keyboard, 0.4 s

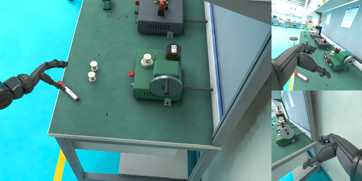R 151 862 184, -35 57 74, 89 -5 46, 81, tips 13 -10 103, 18 89 104, 3 90 105, -11 90 102. L -233 794 577, 87 49 8, 4 9 -99, 81, tips 13 10 103, 18 -89 104, 3 -89 105, -11 -90 102. Camera 1076, 1 84 55, 100 -1 0

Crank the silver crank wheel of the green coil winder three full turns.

R> f36 L> a1 f36
